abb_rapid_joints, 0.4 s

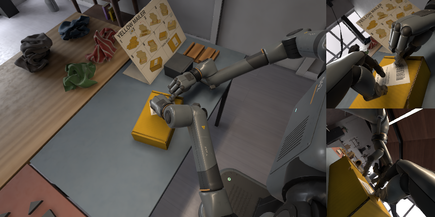R joints 21 53 -57 84 0 44 28, 542 -99 97, 44 68 -59, 2 65 76, 0, tips 16 41 123, 24 50 124, 6 45 63, -14 43 56. L joints 9 10 -42 107 -8 -60 28, 538 -25 99, 21 -10 -97, -90 37 -24, 8, tips 15 -29 123, 25 -64 125, 6 -44 75, -13 -40 67. Torso joints 730. Base. Camera 230 311 794, 37 -41 -83, -83 -55 -10
T_ROB_R: MoveAbsJ [21.0,52.9,-57.2,84.2,0.5,44.1,28.3], vmax, fine, tool0;
T_ROB_R: g_MoveTo 0.0;
T_ROB_R: Set_thumb [16.2,40.6,122.5];
T_ROB_R: Set_index [23.7,49.7,124.4];
T_ROB_R: Set_middle [5.6,45.0,63.2];
T_ROB_R: Set_ring [-13.6,43.2,56.3];
T_ROB_L: MoveAbsJ [9.3,9.8,-41.9,106.9,-7.7,-60.3,28.2], vmax, fine, tool0;
T_ROB_L: g_MoveTo 8.2;
T_ROB_L: Set_thumb [15.4,-29.2,122.9];
T_ROB_L: Set_index [25.0,-63.8,124.7];
T_ROB_L: Set_middle [5.6,-43.9,74.9];
T_ROB_L: Set_ring [-13.1,-40.3,66.7];
Set_torso [729.9];
Set_base [0.0,0.0,0.0];

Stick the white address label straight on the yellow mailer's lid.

T_ROB_R: MoveAbsJ [21.0,52.8,-57.2,84.3,0.4,43.9,28.2], vmax, fine, tool0;
T_ROB_R: g_MoveTo 0.2;
T_ROB_R: Set_thumb [22.6,51.3,118.6];
T_ROB_R: Set_index [22.6,39.6,120.1];
T_ROB_R: Set_middle [5.6,44.5,63.5];
T_ROB_R: Set_ring [-13.5,43.3,56.3];
T_ROB_L: MoveAbsJ [16.7,9.4,-45.5,101.3,-8.9,-68.6,38.6], vmax, fine, tool0;
T_ROB_L: g_MoveTo 6.6;
T_ROB_L: Set_thumb [16.5,-30.5,123.9];
T_ROB_L: Set_index [25.0,-62.4,124.9];
T_ROB_L: Set_middle [5.6,-43.9,75.0];
T_ROB_L: Set_ring [-13.3,-40.3,66.8];
